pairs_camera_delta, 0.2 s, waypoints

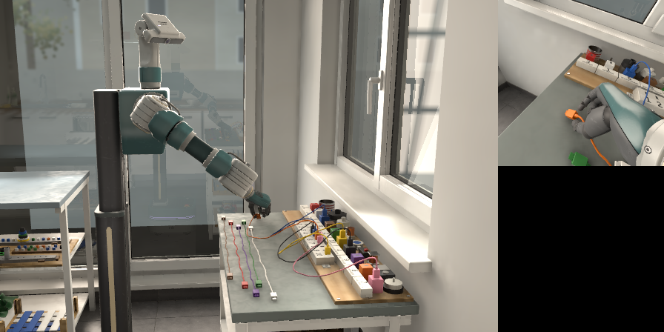R 43 197 2069, -3 83 56, 98 -7 16, 11, tips 15 28 124, 15 65 125, 6 43 74, -10 40 66, -21 39 60. Base. Camera 1434, 1 -98 -20

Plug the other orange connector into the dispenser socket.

position x=+0 y=+0 z=+0 rotation rx=+0.1 ry=+0.0 rz=+0.0 grip=+1 thumb thumb_x=+0 thumb_y=+0 thumb_z=+0 index index_x=-1 index_y=+0 index_z=+0 middle middle_x=+0 middle_y=+0 middle_z=+0 ring ring_x=+0 ring_y=+0 ring_z=+0 little little_x=+0 little_y=+0 little_z=+0 | base forward=+0 left=+0 turn_left=+0.0
